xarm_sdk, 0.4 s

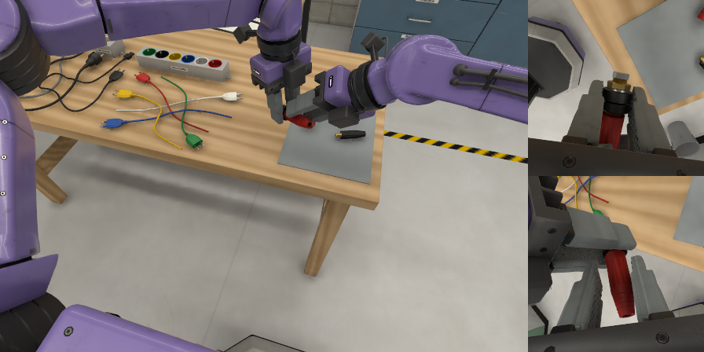R 527 67 212, 20 70 -69, 39 -70 -60, 31. L 548 102 189, -1 -12 -99, 78 -62 7, 27. Camera 120 20 576, 56 16 -81, 28 -96 0
right.set_servo_cartesian([527.4, 67.4, 212.2, -138.9, -24.1, 9.2])
right.set_gripper_position(285)
left.set_servo_cartesian([547.8, 101.7, 188.5, 176.1, 6.0, 51.1])
left.set_gripper_position(246)

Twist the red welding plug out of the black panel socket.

right.set_servo_cartesian([528.3, 63.2, 206.3, -113.4, 9.8, -15.2])
left.set_servo_cartesian([547.8, 101.4, 188.8, 176.1, 6.0, 51.1])
left.set_gripper_position(0)
